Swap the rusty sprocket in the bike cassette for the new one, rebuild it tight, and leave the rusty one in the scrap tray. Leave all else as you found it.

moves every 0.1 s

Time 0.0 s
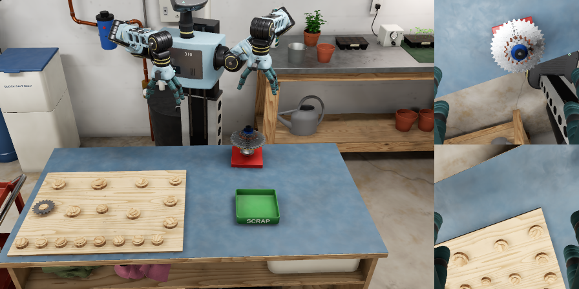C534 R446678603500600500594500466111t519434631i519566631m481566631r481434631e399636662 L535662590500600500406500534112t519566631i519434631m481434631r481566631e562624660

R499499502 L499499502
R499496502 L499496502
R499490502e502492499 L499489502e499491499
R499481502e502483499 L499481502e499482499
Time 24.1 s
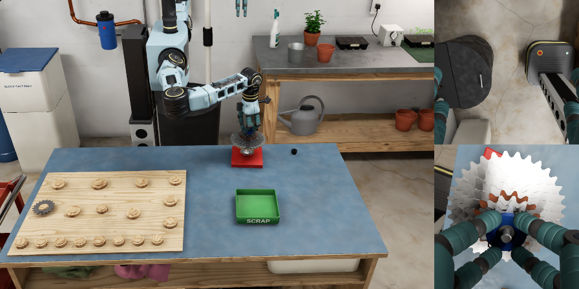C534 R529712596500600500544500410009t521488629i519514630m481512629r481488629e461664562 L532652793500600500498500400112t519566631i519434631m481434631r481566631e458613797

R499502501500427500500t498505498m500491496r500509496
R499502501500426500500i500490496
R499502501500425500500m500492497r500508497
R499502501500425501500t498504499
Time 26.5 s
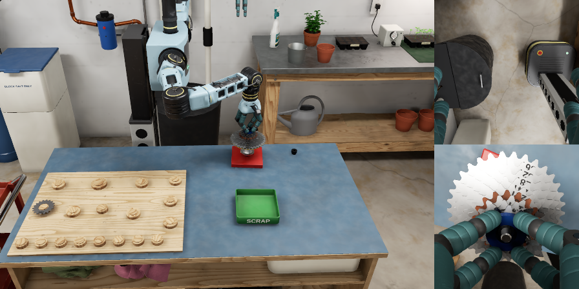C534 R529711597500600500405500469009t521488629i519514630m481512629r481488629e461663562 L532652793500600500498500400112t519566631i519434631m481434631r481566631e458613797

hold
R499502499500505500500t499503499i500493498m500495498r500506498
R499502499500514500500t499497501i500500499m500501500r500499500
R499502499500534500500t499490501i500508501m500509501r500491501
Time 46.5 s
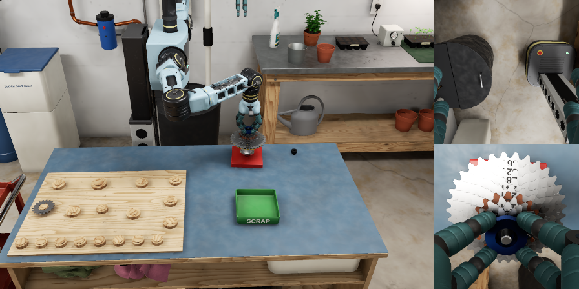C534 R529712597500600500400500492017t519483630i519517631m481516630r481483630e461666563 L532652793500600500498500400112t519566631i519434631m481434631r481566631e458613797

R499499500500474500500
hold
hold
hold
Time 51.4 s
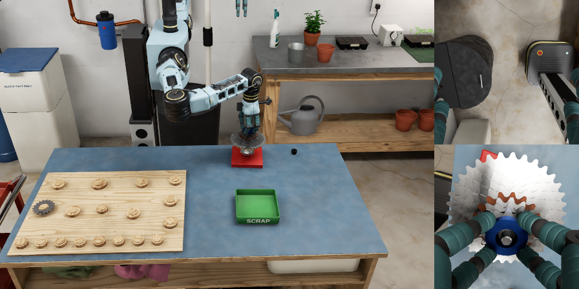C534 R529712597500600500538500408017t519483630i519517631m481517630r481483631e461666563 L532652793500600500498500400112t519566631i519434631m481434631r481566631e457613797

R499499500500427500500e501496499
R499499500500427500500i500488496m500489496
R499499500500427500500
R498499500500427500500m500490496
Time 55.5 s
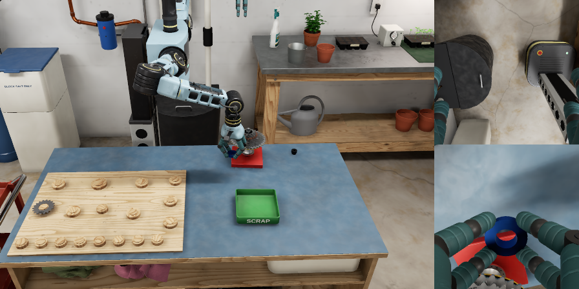C534 R510723566500600500406500535017t519483630i519516631m481517630r481483630e438642565 L532652793500600500498500400112t519566631i519434631m481434631r481566631e458612797

R476549463500529500500i501489496m501490496r501512496
R478548465499527500500
R480547469499524500500
R485542477499518500500
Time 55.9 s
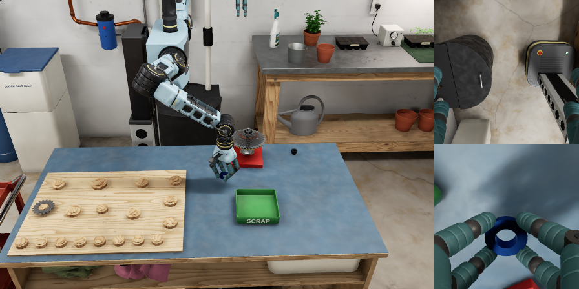C534 R503740554500600500422500562017t519483630i519516631m481516630r481483630e439643565 L532652793500600500498500400112t519566631i519434631m481434631r481566631e458612797

R491533487
R495521496
hold
R499503501t500505498i501491496m501492497r501510496
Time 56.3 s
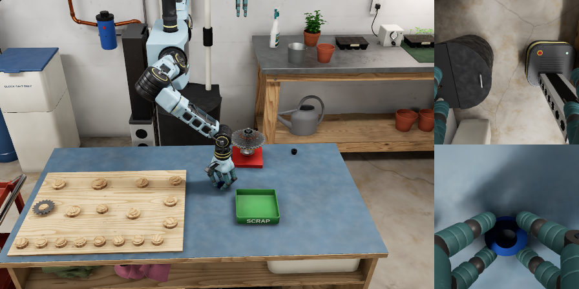C534 R501747552500600500425500567017t519483630i519516631m481516630r481483630e441646564 L532652793500600500498500400112t519566631i519434631m481434631r481566631e458612797

Rt500504499i501493497m501494498r501508497
Ri501492497m501494498r501508497
Ri501492498m501493498r501508498
Rt500503499i501494498m501495498r501506498
Rt500501499i500498499m500498499r500502499
Rt500499500i500501500m500501500r500499500
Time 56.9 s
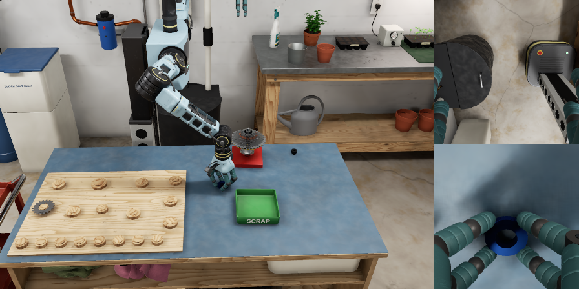C534 R501747552500600500425500566018t519482630i519517631m481517630r481482630e441646564 L532652793500600500498500400112t519566631i519434631m481434631r481566631e458612797

Rt500497500i500503500m500503500r500497500
Rt500495500i500505500m500505500r500495500
Rt500487500i500514500m500513500r500487500
Ri500512500r500489500
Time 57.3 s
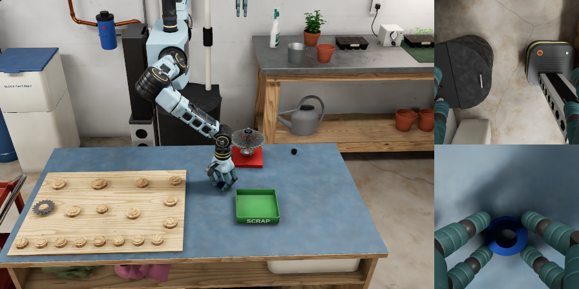C534 R501747552500600500425500566031t519476630i519523631m481523630r481476631e441646564 L532652793500600500498500400112t519566631i519434631m481434631r481566631e458612797

Rt500493500i500508500r500493500
Rm500503500
hold
R499498500
R499491501
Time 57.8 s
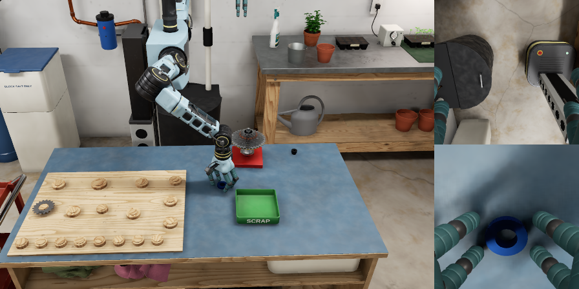C534 R501747552500600500425500566046t519469630i519531631m481531630r481469631e441646564 L532652793500600500498500400112t519566631i519434631m481434631r481566631e458612797

R500481502500501500500
R504467509500507500500
R509455517500514500500
R514448526500520500500
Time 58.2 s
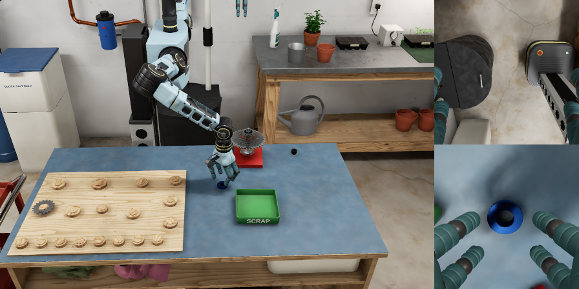C534 R503738554500600500430500571046t519469630i519531631m481531630r481469631e438642565 L532652793500600500498500400112t519566631i519434631m481434631r481566631e458612797

R517445531500523500500
R518445533501525500500
R519446535501526500500
R521450538501526500500
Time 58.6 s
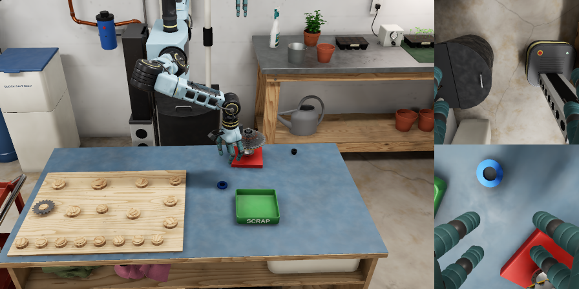C534 R509719565500600499453501588046t519469630i519531631m481531630r481469631e437639567 L532652793500600500498500400112t519566631i519434631m481434631r481566631e458612797

R524457543501526500500
R528468548501526500500
R530480553501526500500
R531491554501525500500
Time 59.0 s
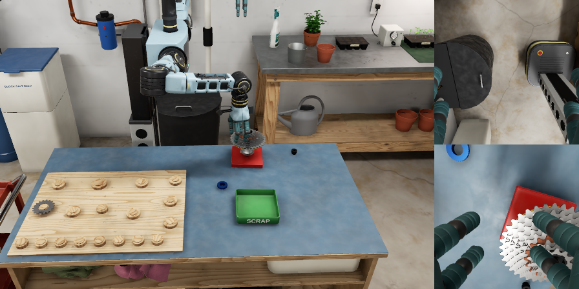C534 R519707580500600499482501598046t519469630i519531631m481531630r481469631e445645564 L532652793500600500498500400112t519566631i519434631m481434631r481566631e458612797

R529498551501523499500
R523501541501519499500
R516502529500513499500
R509501516500507500500
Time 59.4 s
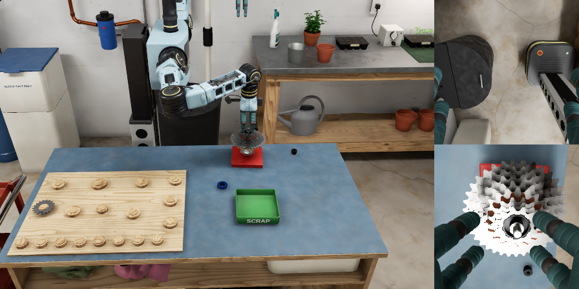C534 R528707595500600499505501600046t519469630i519531631m481531631r481469631e459664562 L533652793500600500498500400112t519566631i519434631m481434631r481566631e457612797

hold
R500500502
hold
hold
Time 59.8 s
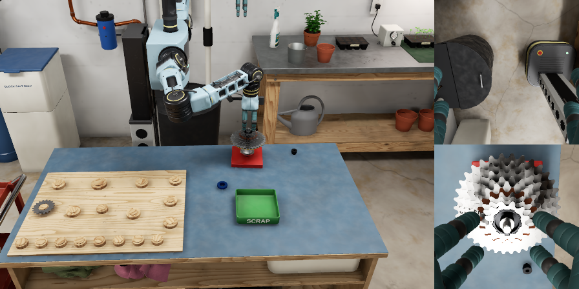C534 R529707597500600499507501600046t519469630i519531631m481531631r481469631e462667563 L532652793500600500498500400112t519566631i519434631m481434631r481566631e457612797

R499508500t500504500i500495500m500496500r500504500
R499516501501500499500
R498518501t500504500i500495500m500496500r500504500
R498514500t500504500i500495500m500496500r500504500
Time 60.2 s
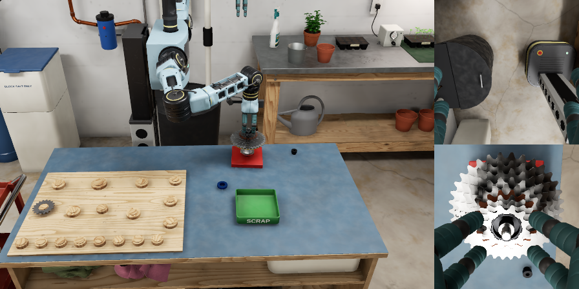C534 R529711597500600500507500600038t519473630i519527631m481528631r481472631e461666563 L532652793500600500498500400112t519566631i519434631m481434631r481566631e457612797

R498508500500500500500t500504500i500495500m500496500r500504500
Rt500504500i500495500m500496500r500504500
R499501500t500504500i500495500m500496500r500504500
Rt500504500i500495500m500496500r500504500
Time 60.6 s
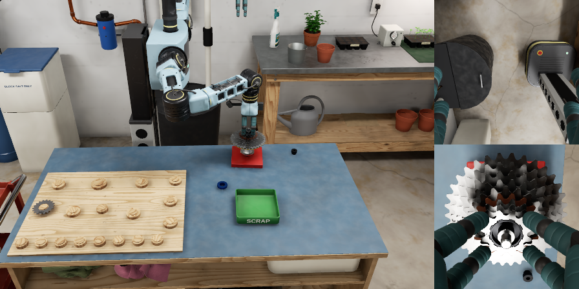C534 R529713597500600500507500600028t519478630i519521631m481523631r481477631e460666563 L532652793500600500498500400112t519566631i519434631m481434631r481566631e457612797

Rt500504500i500495500m500496500r500504500
Rt500504500i500495500m500496500r500504500
Ri500495500m500496500r500504500
Rt499500500i500498499m500499500r500501500
Rt500503499i500493497m500494498r500506498
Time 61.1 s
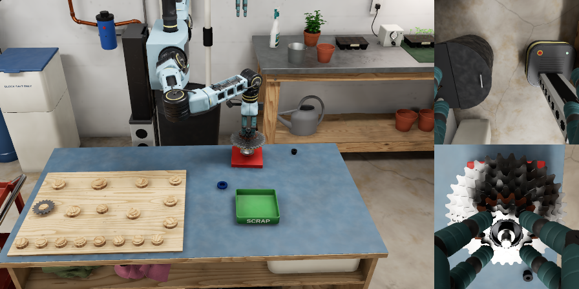C534 R529713597500600500507500600022t519480631i519519631m481520631r481479631e460666563 L532652793500600500498500400112t519566631i519434631m481434631r481566631e457612797

Rt500507498i500488496m500490497r500511497
R499495500t500508497i500486495m500487496r500514495
R499487500
R494478496500502500500
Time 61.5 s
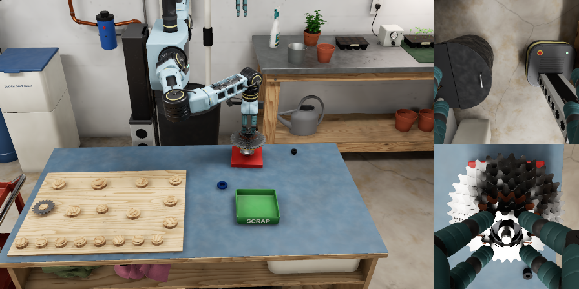C534 R529711597500600500508500600020t519481630i519518631m481520631r481479631e461666563 L532652793500600500498500400112t519566631i519434631m481434631r481566631e457612797

R485472490500504500500
R473477480500508500500e464448498
R460491471500511500500e445430505
R454510466500515500500
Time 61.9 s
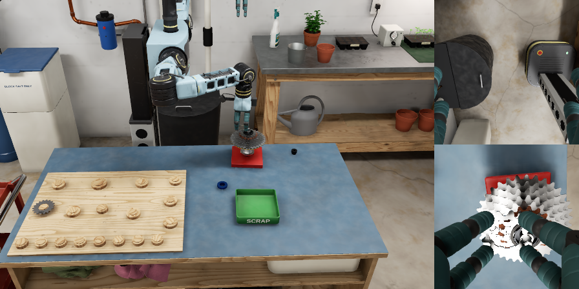C534 R519705590500600500517500599020t519481630i519518631m481520631r481479631e450651562 L532652793500600500498500400112t519566631i519434631m481434631r481566631e457613797

R453525465500517500500
R457538467501518500500
R461546469500518500500
R467552474500517500500
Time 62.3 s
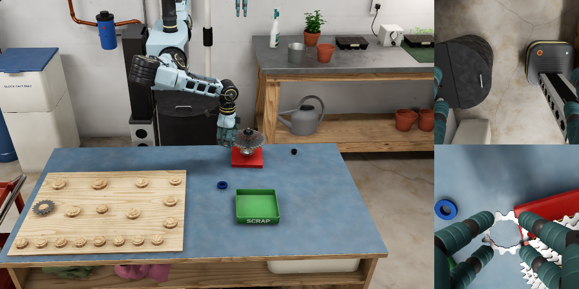C534 R505719579501600500537500593020t519481630i519518631m481520631r481479631e435636568 L532652793500600500498500400112t519566631i519434631m481434631r481566631e458613797

R472557480500517500500
R480560486500517500500
R488561492500517500500
R494554497499514500500
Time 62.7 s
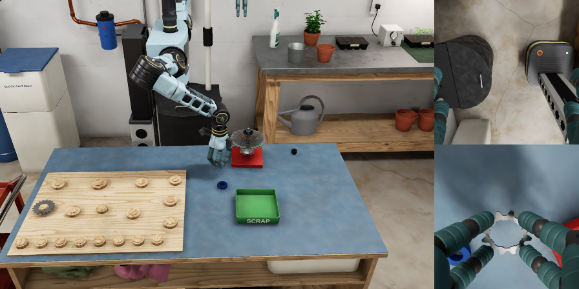C534 R499739574501600501555499584020t519481630i519518631m481520631r481479631e437637567 L532652793500600500498500400112t519566631i519434631m481434631r481566631e458613797

R497541500499510500500
R499525501499506500500
R499512501
R499504501500502500500
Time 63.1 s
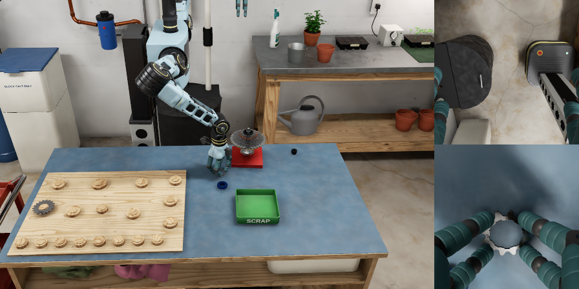C534 R499748574501600500561500579020t519482630i519518631m481520631r481479631e442642565 L532652793500600500498500400112t519566631i519434631m481434631r481566631e458613797

hold
hold
hold
Rt499505498i500489496m500490496r500511496
Rt499495500i500501499m500501499r500500499
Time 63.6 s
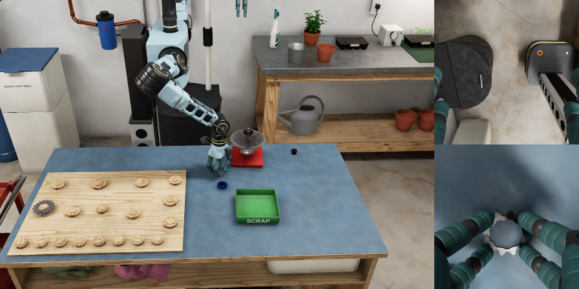C534 R499748574500600500562500579020t519481630i519518631m481520631r481479631e442642565 L532652793500600500498500400112t519566631i519434631m481434631r481566631e458613797

Rt499484501i500515500m500513500r500488500
Rt499481501i500520500m500518500r500483500
Rt500485501i500522501m500518501r500482501
Rt500490500i500518500m500513500r500485500
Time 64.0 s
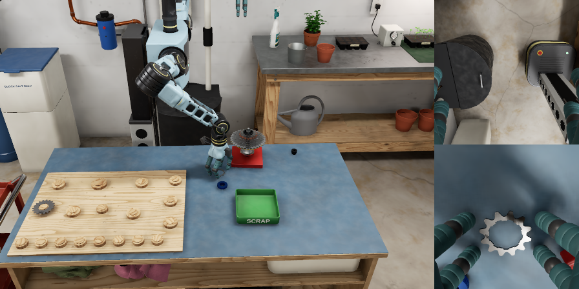C534 R499748574500600500562500579056t518463631i519536631m481536631r481464631e442643565 L532652793500600500498500400112t519566631i519434631m481434631r481566631e458613797

Rt500494500i500513499m500505500r500489499
Rt500496500r500493499
R499495500500499500500t500499500i500501500m500499500r500499500
R499485500500497500500t500505500i500490501m500493500r500509501
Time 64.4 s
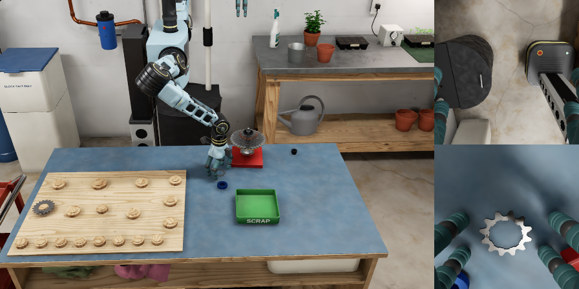C534 R499747574500600500561500579068t518460631i519544630m481539631r481457631e442642565 L532652793500600500498500400112t519566631i519434631m481434631r481566631e458613797

R500469500500495500500t500510499i500484500m500487499r500516500
R500451501500492500500t500510499i500483499m500486498r500517499
R503438504500491500500t500497500i500501500m500505500r500498500
R507432507500490500500
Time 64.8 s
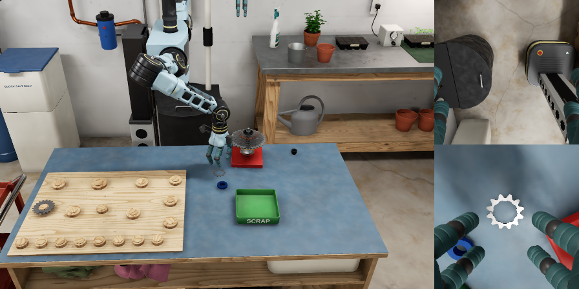C534 R500731575500600499554500584050t518466631i519532631m481531630r481468631e436635568 L532652793500600500498500400112t519566631i519434631m481434631r481566631e458613797

R514433512500489500500
R521436518501489500500
R531447525501489500500
R541461533501489500500
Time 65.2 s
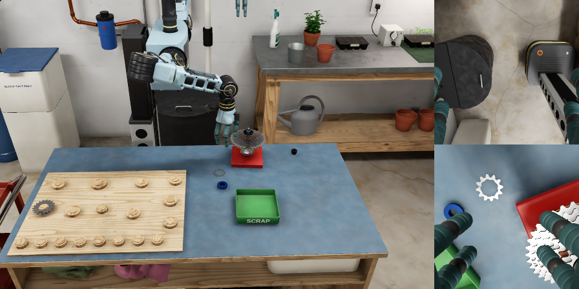C534 R508710581500600499543500590059t518462631i519537631m481538631r481462631e434634570 L532652793500600500498500400112t519566631i519434631m481434631r481566631e458613797

R548478538500489500500
R552491541500489500500
R546499536501491500500
R535501528501494499500e552581497
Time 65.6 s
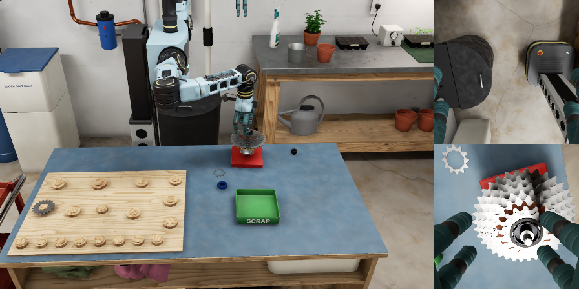C534 R525707593499600500531501595059t518462631i519538631m481538631r481462631e453654562 L533652793500600500498500400112t519566631i519434631m481434631r481566631e458613797

R521501518
R510500510
hold
hold
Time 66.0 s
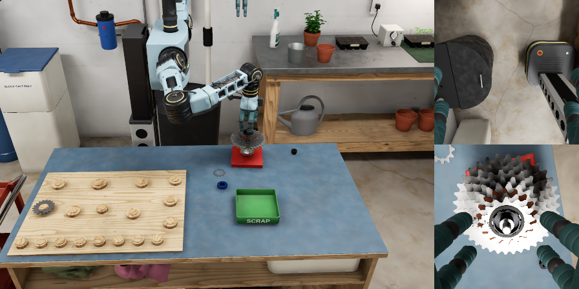C534 R529707597500600500530500595059t518462631i519538631m481538631r481462631e462668563 L532652793500600500498500400112t519566631i519434631m481434631r481566631e457613797

hold
hold
hold
R499505500t500505500i500495500m500495500r500505500
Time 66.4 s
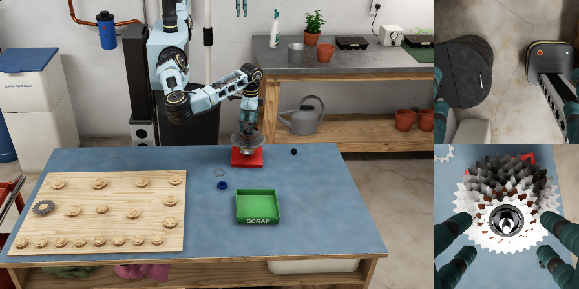C534 R529707597501600500530500595059t518462631i519538631m481538631r481462631e462668563 L532652793500600500498500400112t519566631i519434631m481434631r481566631e457613797

R498511500
R498516500500499500500t500505500i500495500m500495500r500505500
R499517500t500505500i500495500m500495500r500505500
R499514500t500505500i500495500m500495500r500505500
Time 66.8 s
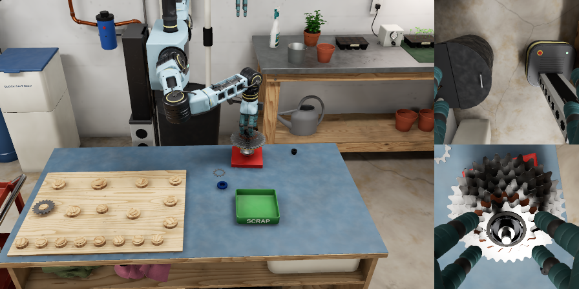C534 R529713597500600500529500596046t518469631i519532631m481532631r481468631e461668563 L532652793500600500498500400112t519566631i519434631m481434631r481566631e457613797

R499510500t500505500i500495500m500495500r500505500
Rt500505500i500495500m500495500r500505500
Rt500505500i500495500m500495500r500505500
Rt500504500i500495500m500495500r500505500
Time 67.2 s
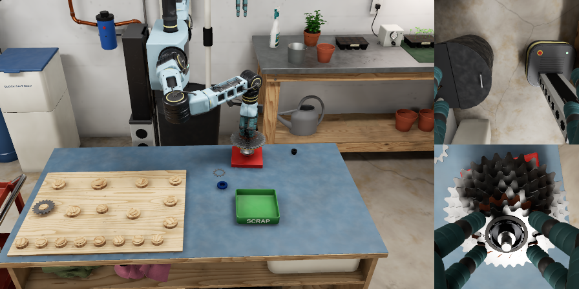C534 R529714597500600500529500596036t518475631i519527631m481527631r481473631e460668563 L532652793500600500498500400112t519566631i519434631m481434631r481566631e457613797

Rt500505500i500495500m500495500r500505500
Ri500495500m500495500r500505500
Rt500499500i500495500m500495500r500506500
Rt500501500i500498500m500499500r500502500
Rt500504499i500493498m500494498r500507498
Rt500508498i500489496m500489496r500512496
